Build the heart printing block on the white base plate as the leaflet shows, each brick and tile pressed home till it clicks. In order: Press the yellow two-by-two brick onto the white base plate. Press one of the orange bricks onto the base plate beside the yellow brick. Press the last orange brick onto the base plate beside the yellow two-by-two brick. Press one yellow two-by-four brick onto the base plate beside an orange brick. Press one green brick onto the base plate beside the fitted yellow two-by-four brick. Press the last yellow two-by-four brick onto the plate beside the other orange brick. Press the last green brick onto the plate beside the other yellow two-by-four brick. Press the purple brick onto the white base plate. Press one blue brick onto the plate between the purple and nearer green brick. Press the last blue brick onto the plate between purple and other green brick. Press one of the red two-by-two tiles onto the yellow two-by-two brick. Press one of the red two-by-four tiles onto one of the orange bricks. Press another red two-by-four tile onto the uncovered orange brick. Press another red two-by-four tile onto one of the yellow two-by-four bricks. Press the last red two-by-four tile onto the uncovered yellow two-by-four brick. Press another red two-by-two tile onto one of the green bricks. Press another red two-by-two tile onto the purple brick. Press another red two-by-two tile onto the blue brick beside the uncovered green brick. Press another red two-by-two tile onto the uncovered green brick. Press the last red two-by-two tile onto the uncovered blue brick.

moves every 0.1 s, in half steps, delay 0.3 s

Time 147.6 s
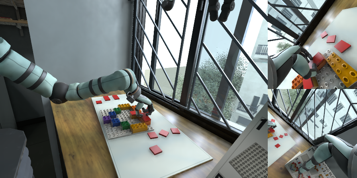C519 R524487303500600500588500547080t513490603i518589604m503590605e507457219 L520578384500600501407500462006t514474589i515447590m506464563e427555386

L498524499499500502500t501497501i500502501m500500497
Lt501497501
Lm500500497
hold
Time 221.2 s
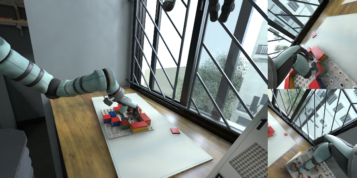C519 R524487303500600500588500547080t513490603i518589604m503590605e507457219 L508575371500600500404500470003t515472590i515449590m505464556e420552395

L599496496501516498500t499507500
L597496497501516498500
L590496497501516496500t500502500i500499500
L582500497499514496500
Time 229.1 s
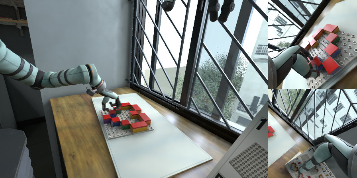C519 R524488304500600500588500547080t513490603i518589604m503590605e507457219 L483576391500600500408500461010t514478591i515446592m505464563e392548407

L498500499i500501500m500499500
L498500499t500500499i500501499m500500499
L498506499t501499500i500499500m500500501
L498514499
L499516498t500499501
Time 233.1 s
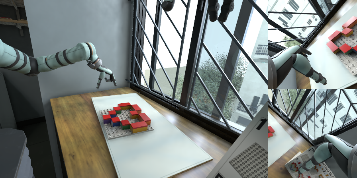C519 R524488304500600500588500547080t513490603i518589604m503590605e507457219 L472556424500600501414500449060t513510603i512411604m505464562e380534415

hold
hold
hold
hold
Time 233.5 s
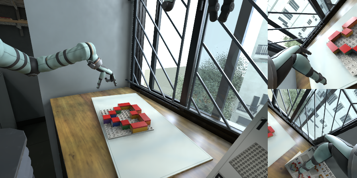C519 R524488304500600500588500547080t513490603i518589604m503590605e507457219 L472556424500600501414500449060t513510603i512411604m505464562e380534415

hold
hold
hold
hold
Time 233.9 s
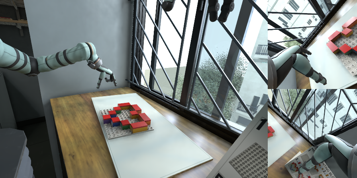C519 R524488304500600500588500547080t513490603i518589604m503590605e507457219 L472556424500600501414500449060t513510603i512411604m505464562e380534415

done
